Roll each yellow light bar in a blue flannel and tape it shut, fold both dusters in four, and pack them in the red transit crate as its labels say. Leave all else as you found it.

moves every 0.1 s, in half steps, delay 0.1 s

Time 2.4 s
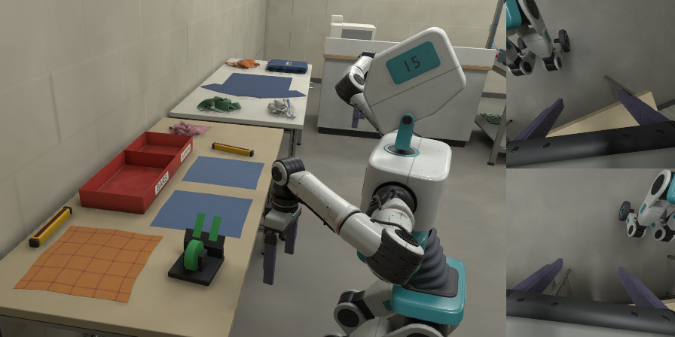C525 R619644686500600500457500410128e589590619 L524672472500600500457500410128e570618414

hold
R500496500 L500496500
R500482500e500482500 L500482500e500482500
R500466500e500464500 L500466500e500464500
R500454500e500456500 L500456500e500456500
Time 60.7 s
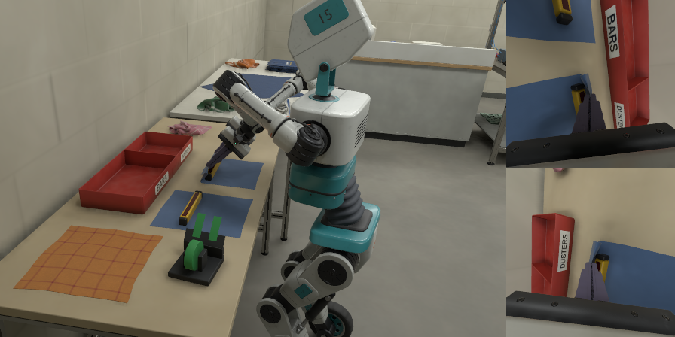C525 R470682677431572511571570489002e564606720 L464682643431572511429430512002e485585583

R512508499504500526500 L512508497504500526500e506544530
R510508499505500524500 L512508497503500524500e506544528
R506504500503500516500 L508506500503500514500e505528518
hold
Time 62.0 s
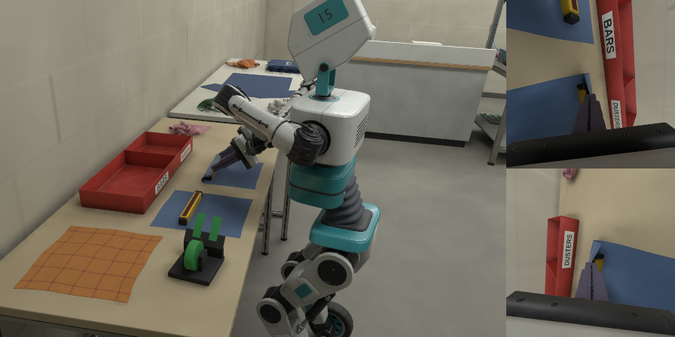C525 R474684677419557513556582491002e571617723 L469684642419558513443418509002e484599589

R502496500 L504496500500500500500e496504496
R502496500500500500511 L504496500500500500520e500502500
R504496500 L504496500
R506496500 L504496500500500500516
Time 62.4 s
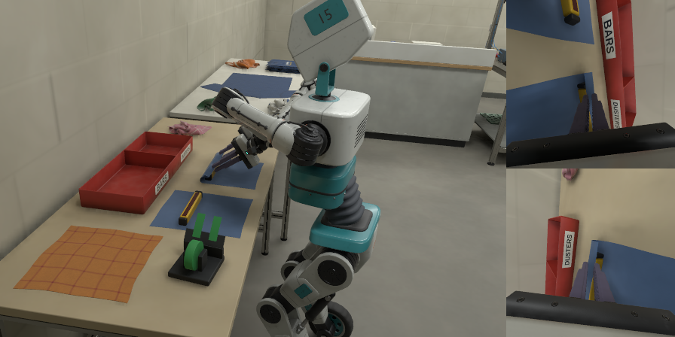C525 R475683677419557513556582491022e572617723 L469683642419558513443418509007e484600588

R514496497 L514496497
R526496494500500500503 L526496496500500500518
R532496496 L532496496
R530494496500500500510 L530494494500500500510
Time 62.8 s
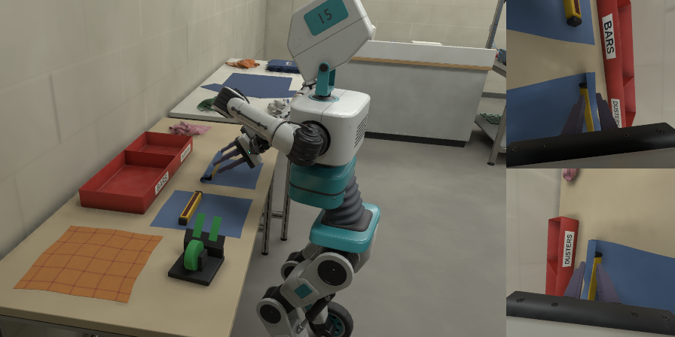C525 R479682676419557513556582491025e575617724 L473682642419558513443418509025e485600590

R528484494 L528484494
R526472496500500500515e520484505 L524470497500500502515
R522460497e520476503 L524460497e508488504
R516458499 L520456497e506476498
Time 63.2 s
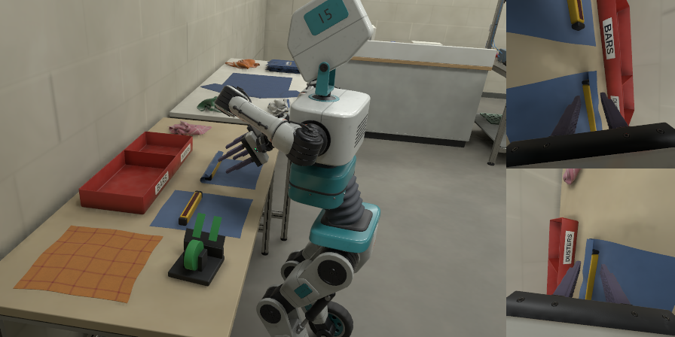C525 R485678675419557513556582491050e580614725 L479678640419557513444418509050e487597591

R508474500 L510472497e506478498
R502490500
L500500500
hold
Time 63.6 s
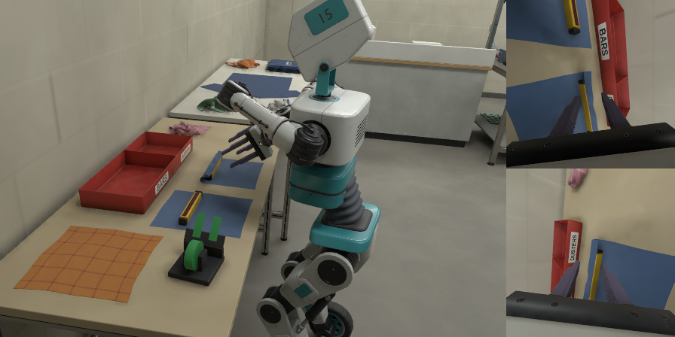C525 R487673675419557513556582491050e582612725 L482673640419557513444418509050e487595590

hold
hold
R486506503499500484500 L482506503497498484500
R470510504496500468500 L466510506494498468500
R460508504494500464500 L460510504494500464500
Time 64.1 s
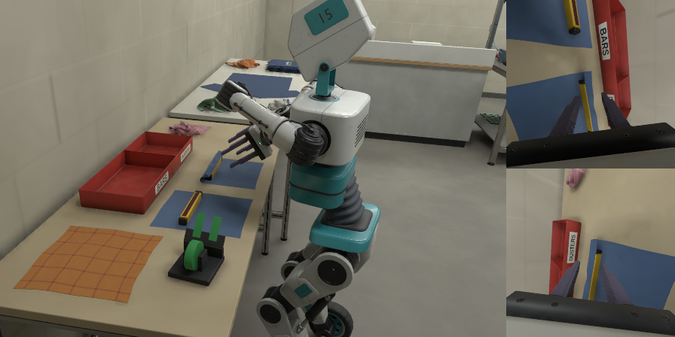C525 R485674675424564512563577490050e577607724 L479673641424564511437423510050e482594585

R462508504494500464500 L462510506496502464500
R466508506494500464500 L464508508496500464500
R466508506494500464500 L464508504496500464500
R466506504494500464500 L464508504496500464500
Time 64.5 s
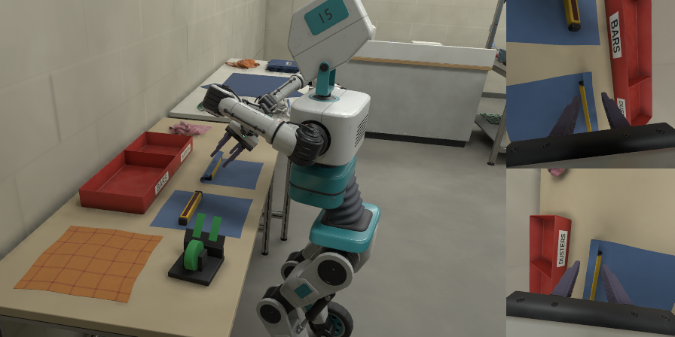C525 R476675677444582509581557487050e565598719 L471675642444583508418444513050e474596572

R466506504494500464500 L464506506494500464500
R466506506494500464500e431484460 L464506506494502466500
R466508506496500464500 L464506506496502466500
R466506506496500464500 L466504506496500466500
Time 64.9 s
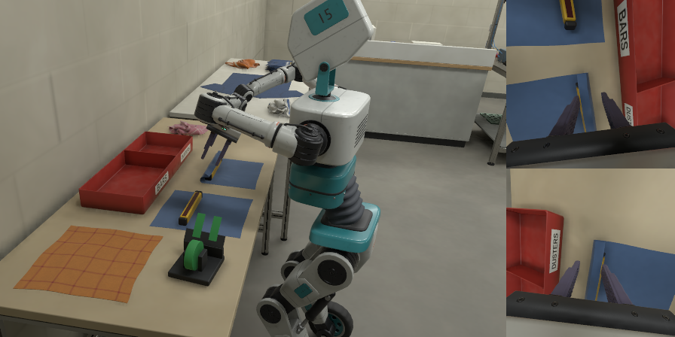C525 R468677678469595505594532485050e550595711 L463677643469595505406469515050e471601567

R466506504494500466500 L466504504494500466500
R466506506494502470500 L468508506494500468500
R470510506496502474500 L470512506496500474500
R476520503499500482500 L478520503499500484500
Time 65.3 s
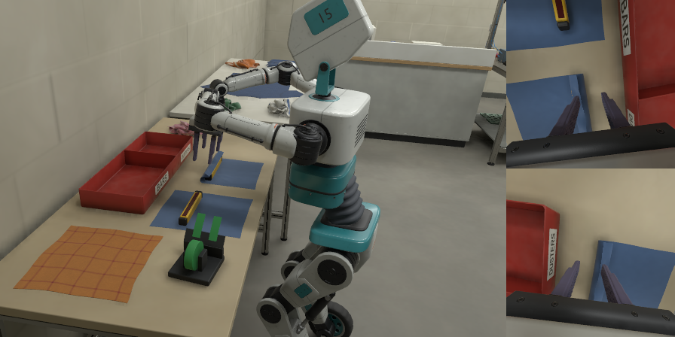C525 R461678679494600501599506484050e534600699 L456678644494600500401494515050e471608571

R482528503500500492500 L482528501500500492500
R488532505 L488532503
R494530504 L494530502
R506520502 L506518500e500498496
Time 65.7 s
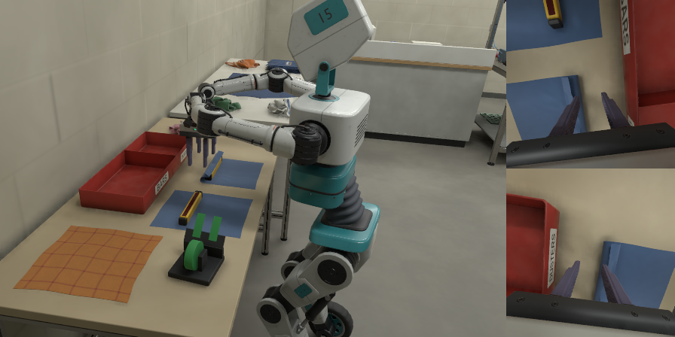C525 R458684679501600500599499485050e530605694 L452685645501600500401501516050e472612573

R518506499e513490515 L520508495e495492490
R526498498 L526500494
R528498496 L526500494
R526504496 L526502496
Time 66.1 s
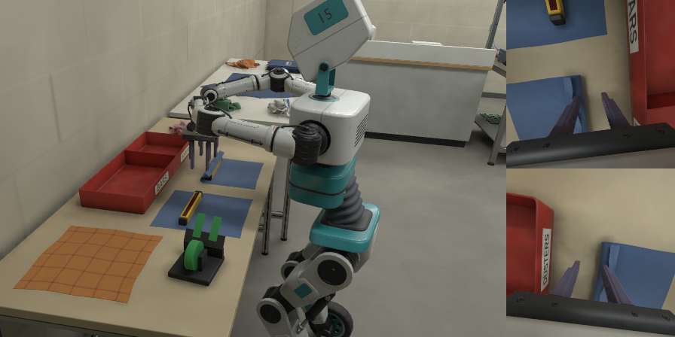C525 R462686679500600500599500484050e534603699 L457686644500600500401500516050e471611570

R526500496 L526500496
R528498494 L526498496
R526500496 L526500496
R520506497 L522504497
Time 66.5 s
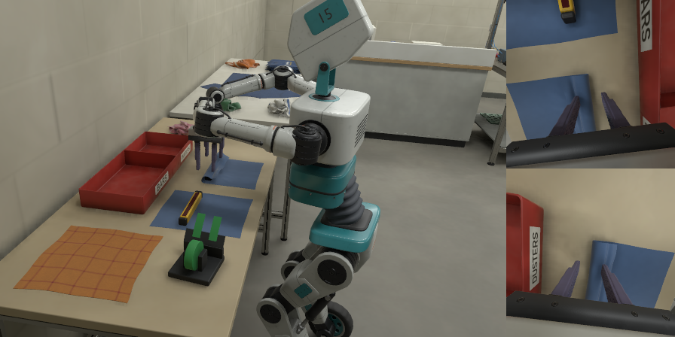C525 R468686678500600500599500484050e538602702 L462686643500600500401500516050e470611569

R516512497 L516510497
R510516499 L508518500
R504518500 L502520500
R500514500 L502512500
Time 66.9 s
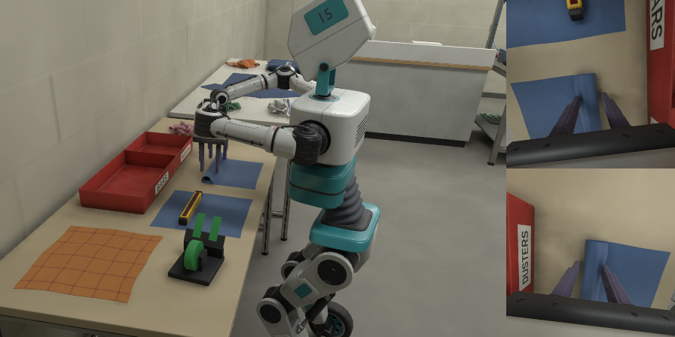C525 R471689677500600500599500484050e539603704 L465689643500600500401500516050e470612568

hold
hold
hold
R500498500500500500497 L500500500500500500497
hold
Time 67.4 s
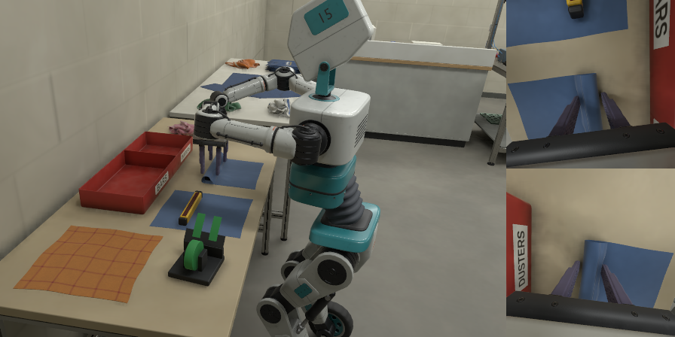C525 R471690677500600500599500484050e539604704 L465690643500600500401500516050e470613568

R500500500
hold
R500500500500500500497 L498500500500500500497
R500500500
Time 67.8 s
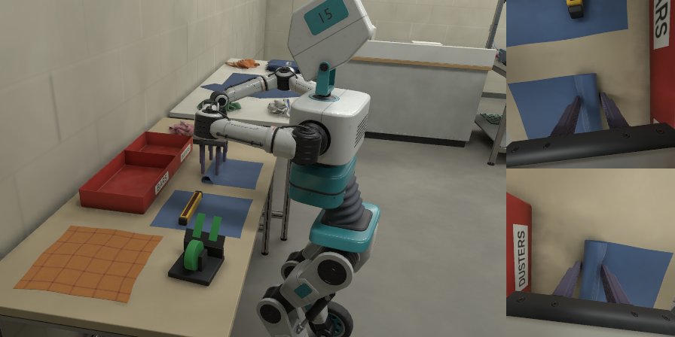C525 R471690677500600500599500484047e539604704 L465690643500600500401500516047e470613568

R500500500500500500497 L500500500500500500497
hold
R500500500500500500497 L500500500500500500497
hold
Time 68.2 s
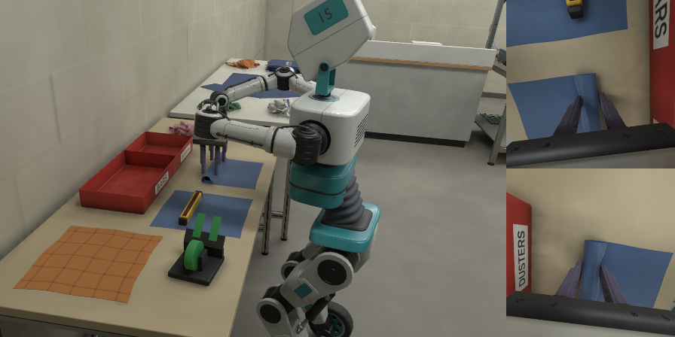C525 R471690677500600500599500484038e539604704 L465690643500600500401500516038e470613568

R500500500500500500497 L500500500500500500497
hold
R500500500500500500497 L500500500500500500497
hold
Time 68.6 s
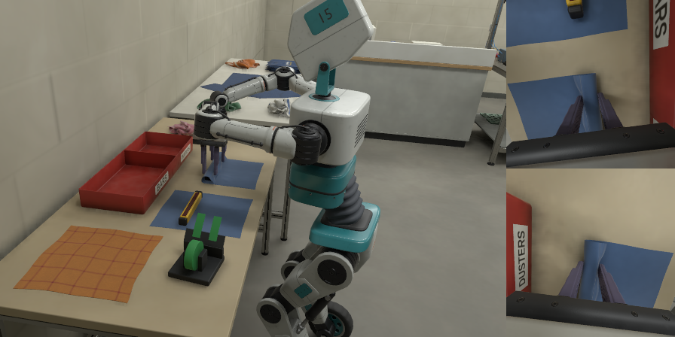C525 R471690677500600500599500484032e539604704 L465690643500600500401500516033e470613568

R500500500500500500497 L500500500500500500497
hold
R500502500500500500497 L500502500500500500497
hold
hold
